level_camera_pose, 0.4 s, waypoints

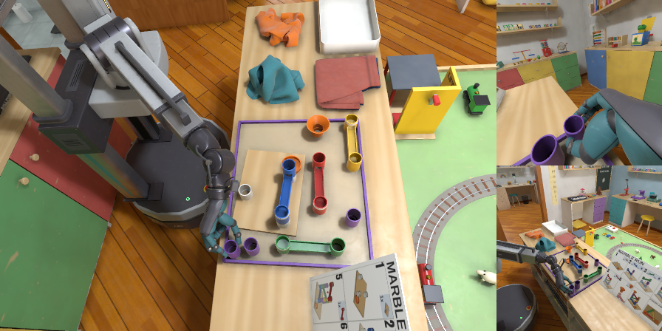R -168 845 229, 45 68 -57, -79 0 -62, 32, tips 15 22 122, 24 69 123, 6 69 123, -8 29 72, -16 30 62. Base. Camera 1662, -12 87 49, 99 14 0
R458711307545568443421500438032t500500500i500500500m500500500r500500500l500500500 B500500500

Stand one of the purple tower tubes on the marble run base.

R458709307545568443421500438017t501517496i499491498m500492498r500499494l500501496
